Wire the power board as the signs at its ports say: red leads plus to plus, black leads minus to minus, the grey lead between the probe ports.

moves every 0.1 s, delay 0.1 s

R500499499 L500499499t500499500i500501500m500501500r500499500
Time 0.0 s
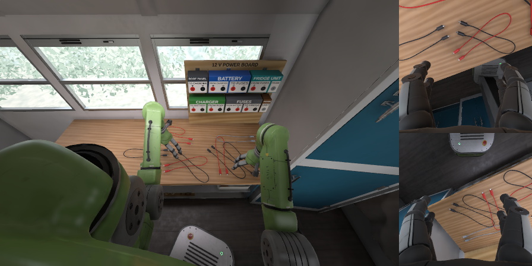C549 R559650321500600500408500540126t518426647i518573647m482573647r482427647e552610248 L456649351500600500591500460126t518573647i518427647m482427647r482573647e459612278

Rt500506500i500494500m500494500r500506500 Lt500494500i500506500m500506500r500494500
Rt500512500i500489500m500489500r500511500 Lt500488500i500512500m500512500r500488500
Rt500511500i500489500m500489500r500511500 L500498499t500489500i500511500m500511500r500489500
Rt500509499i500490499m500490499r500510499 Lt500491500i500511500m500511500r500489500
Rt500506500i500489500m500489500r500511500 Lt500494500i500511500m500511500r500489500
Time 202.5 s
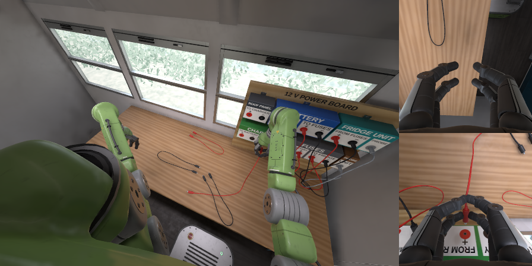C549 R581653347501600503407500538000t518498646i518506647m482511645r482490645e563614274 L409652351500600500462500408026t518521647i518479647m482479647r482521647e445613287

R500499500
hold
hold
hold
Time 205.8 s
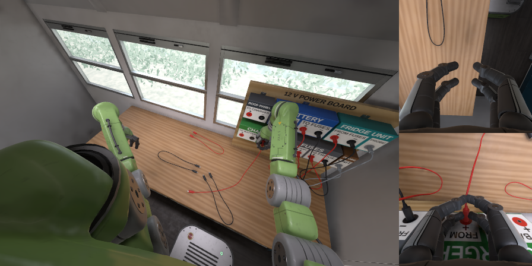C549 R587653359502600504406500535000t518498646i518506647m482511645r482490645e567610286 L410651353500600501462501408026t518521647i518479647m482479647r482521647e446613290

hold
hold
hold
R502500502
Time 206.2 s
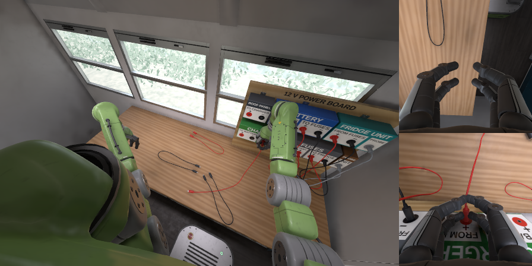C549 R587653360502600504406500535000t518498646i518506647m482511645r482490644e567610286 L410651353500600501462501408026t518521647i518479647m482479647r482521647e446613290

R501500501
R501500499
R500500498
R500500498
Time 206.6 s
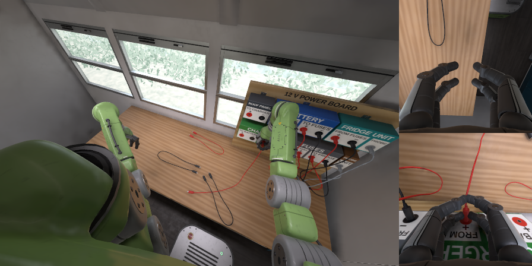C549 R586653357502600504406500535000t518498646i518506647m482511645r482490645e566610283 L409652352500600500462500408026t518521647i518479647m482479647r482521647e446613288

R500500497
hold
hold
hold
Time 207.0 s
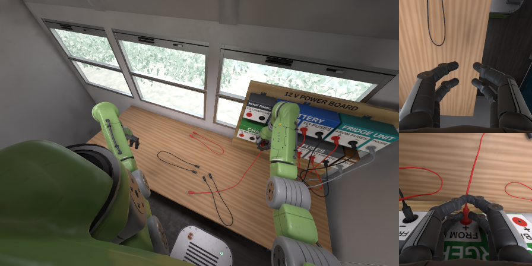C550 R586653357502600504406500535000t518498646i518506647m482511645r482490644e566611281 L409652351500600500462500408026t518521647i518479647m482479647r482521647e445613287

Rt500538468i500447448m500451457r500548458
R500498497t500528479i500457465m500460471r500539472
Rt500503495i500486490m500485493r500513493
R499497497t500484500i500511499m500507501r500492501
R497492492t500481501i500516500m500510502r500489502
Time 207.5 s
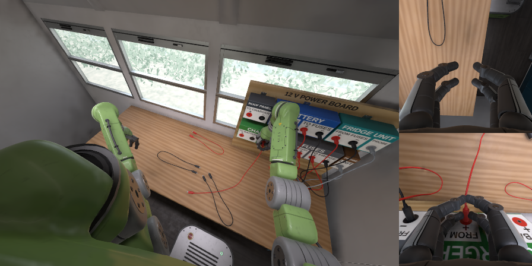C550 R586653356502600504406500535000t518493645i518506645m482513645r482488645e566610281 L409652351500600500462500408026t518521647i518479647m482479647r482521647e445613287

R495488486m500511502r500488502
R491486476500498500500t500494501i500509501m500507501r500493501
R486487466499496500500i500503500m500502500r500498500
R479493458498493500500t500501500m500499500r500501500
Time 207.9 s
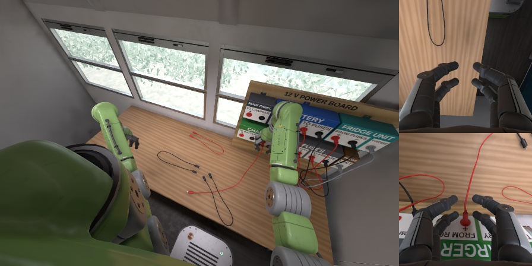C550 R582648348502600504405500532027t518478647i518521646m482522647r482478646e563612274 L409652351500600500462500408026t518521647i518479647m482479647r482521647e445613287

R473501455497490500500
R464510461497488499500
R456516472496486499500
R449522484496483500500
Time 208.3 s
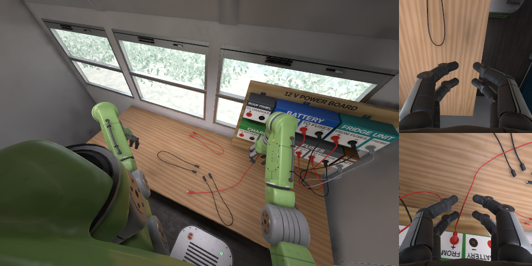C549 R568651333503600502401503517026t518479647i518521646m482521647r482479647e556616261 L409651352500600500462500408026t518521647i518479647m482479647r482521647e445613288

R446527492496482500500
R445529495496481500500
R445528497496481501500
R445527497497482501500
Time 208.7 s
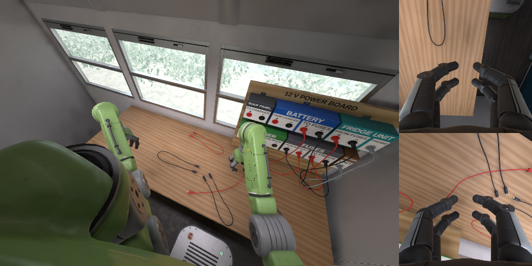C550 R542664331504600496401503486026t518479647i518521646m482521647r482479647e548621259 L409652352500600500462500408026t518521647i518479647m482479647r482521647e446613287

R445528496497482501500
R447530496497484501500
R451533497497486502500
R458533498498489502500
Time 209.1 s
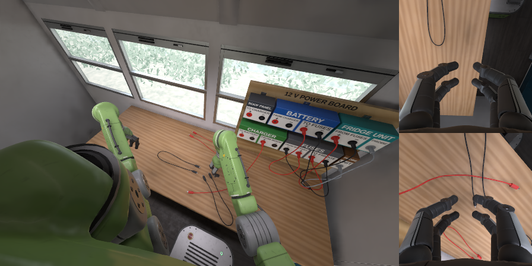C549 R523675330504600492406502467026t518479647i518521646m482521647r482479647e540626261 L409652352500600500462500408026t518521647i518479647m482479647r482521647e446613288

R466532498499491501500
R475528498
R482523498501498501500
R488516499
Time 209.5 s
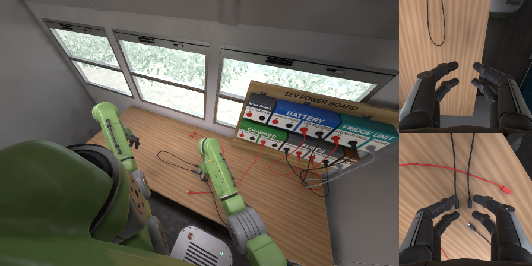C550 R511688329505600491409501458026t518479647i518521646m482521647r482479647e536629262 L410652351500600500462500408026t518521647i518479647m482479647r482521647e446613287

R493510499
R497505499
R499502499
hold
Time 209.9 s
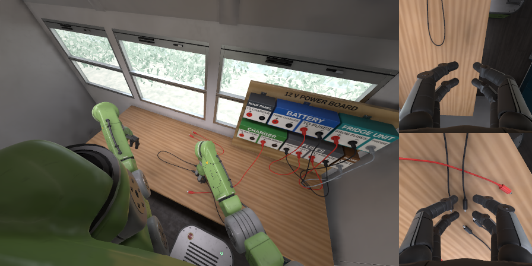C550 R509690329504600492409500459026t518479647i518521646m482521647r482479647e535630262 L409652352500600500462500408026t518521647i518479647m482479647r482521647e446613287

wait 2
R501506498
R502513497500501500500
R502517497
R501517497
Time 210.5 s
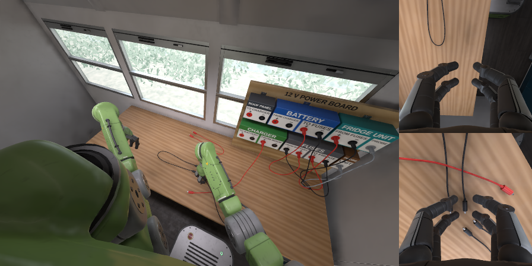C549 R509694329504600492409500459026t518479647i518521646m482521647r482479647e535632262 L409652352500600500462500408026t518521647i518479647m482479647r482521647e446613287

R501516498
R501516498
R500512499
R500509498t500503500i500498500m500497500r500503500
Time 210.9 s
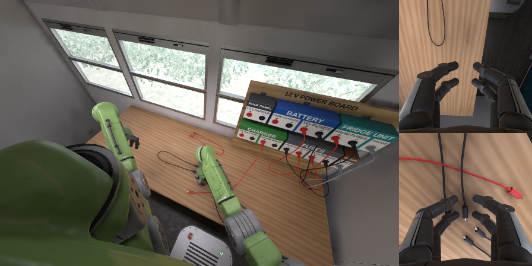C549 R510701328504600492409500459026t518479647i518521646m482521647r482479647e535633262 L409652352500600500462500408026t518521647i518479647m482479647r482521647e446613287

R500504499t500505500i500496500m500494500r500505500
R501502499t500505500i500496500r500505500
R501501499t500505500i500496500m500494500r500505500
Rt500505500i500496500m500494500r500505500
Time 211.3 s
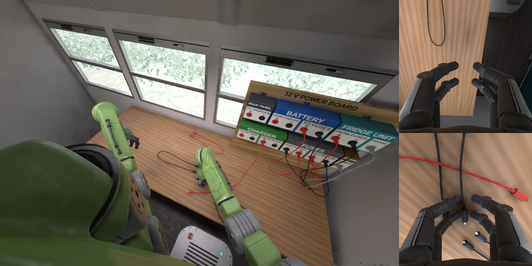C549 R509703329504600492409500459017t518485647i518517646m482516647r482484647e535633262 L410652352500600500462500408026t518521647i518479647m482479647r482521647e446613288

R501502499500501500500t500505500i500496500m500494500r500505500
Rt500505500i500496500m500494500r500505500
Rt500505500i500496500m500499500r500500499
R501504498t500505500i500496500r500500499
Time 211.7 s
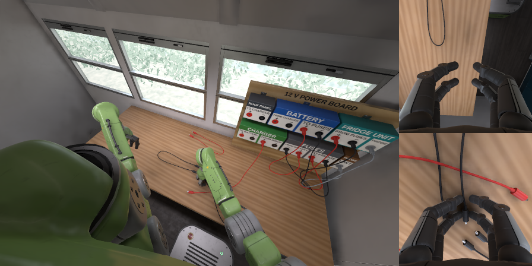C549 R509703329503600492408500460006t518491647i518513646m482513647r482486647e535633262 L410652352500600500462500408026t518521647i518479647m482479647r482521647e446613288

Rt500505500i500496500
R502505499t500505500i500496500
R502506499500500500500t500506500i500495500r500500501
R502507498501500500500i500495500r500499500
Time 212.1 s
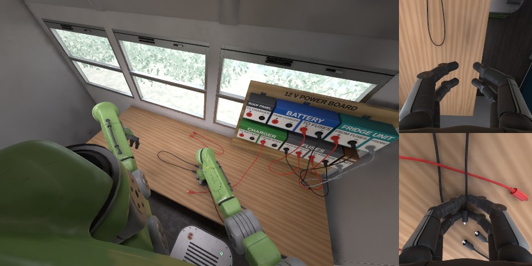C549 R509703329503600493408500460000t518496648i518510647m482513646r482486646e535634262 L410652352500600500462500408026t518521647i518479647m482479647r482521647e446613288

R502508498501500500500i500494499
R502508498501500500500i500492499m500500501
R502508498m500501501
Rt500512494i500484493m500489496r500511496
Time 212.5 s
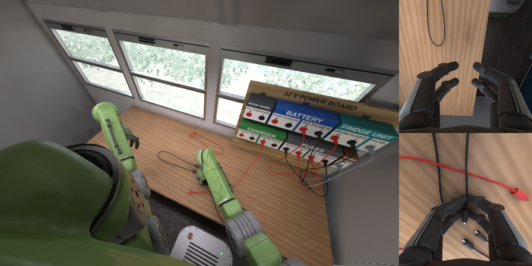C549 R509703330502600495408500460000t518496648i518509648m482512646r482485646e536634261 L409651352500600500462500408026t518521647i518479647m482479647r482521647e446613289

Rt500528482i500463475m500467480r500534481
Rt500540468i500449453m500452460r500549462
Rt500541464i500447446m500450454r500550456
R503506498i500447447m500450455
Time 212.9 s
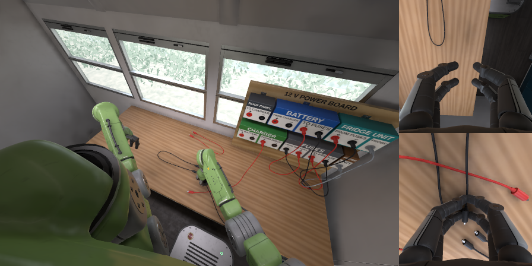C549 R509704329502600495408500460000t518499647i518508647m482511645r482488645e536634261 L410652352500600500462500408026t518521647i518479647m482479647r482521647e446613288

R504501497t500540465
R506493497r500549458
R507479498500501500500
R507465499501502500500
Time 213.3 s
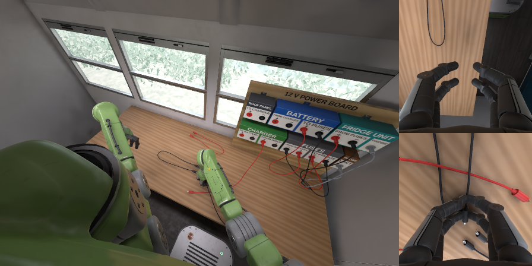C550 R511700328502600495408500460000t518499647i518508647m482510645r482489645e537634259 L410652352500600500462500408026t518521647i518479647m482479647r482521647e446613287

R510453497501505499500
R514446496501508499500
R521446496501510499500
R528450495500512500500
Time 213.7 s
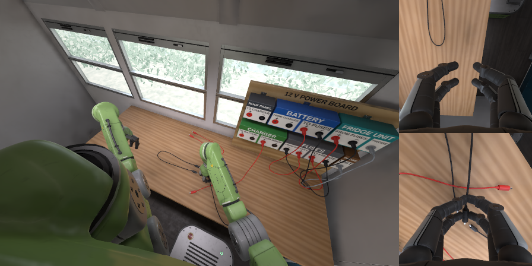C549 R516680328502600497405501470000t518499647i518508647m482510645r482489645e539631258 L409651352500600500462500408026t518521647i518479647m482479647r482521647e446613288

R538458493500513500500
R546466491501514499500
R553474490501515499500
R557479489501516499500
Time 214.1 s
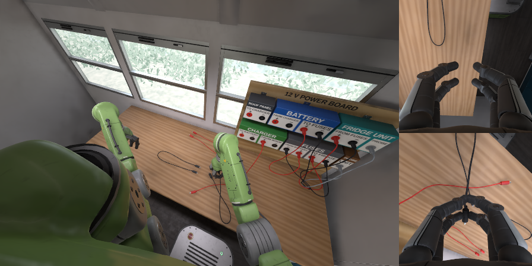C550 R531666325502600498401501486000t518499647i518508647m482510645r482489645e545626253 L409652352500600500462500408026t518521647i518479647m482479647r482521647e446613287

R559481488501516499500
R560482488501516500500
R560482489501516500500
R560482489501516499500
